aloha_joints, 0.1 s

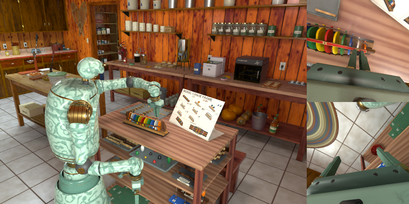R joints 6 -2 11 107 136 124 125, 372 -295 617, 0 0 -100, 0 100 0, 110. L joints 105 23 -88 89 -138 120 70, 561 108 945, 12 13 -98, 71 -71 -1, 10. Torso joints 241. Base. Camera 307 -1350 1569, 15 93 -34, 99 -15 0
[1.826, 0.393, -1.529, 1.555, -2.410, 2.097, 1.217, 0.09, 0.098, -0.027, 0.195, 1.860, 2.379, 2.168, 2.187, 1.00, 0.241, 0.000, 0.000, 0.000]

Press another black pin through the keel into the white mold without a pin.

[1.824, 0.395, -1.529, 1.556, -2.410, 2.095, 1.217, 0.00, 0.099, -0.027, 0.195, 1.860, 2.379, 2.168, 2.187, 1.00, 0.241, 0.000, 0.000, 0.000]
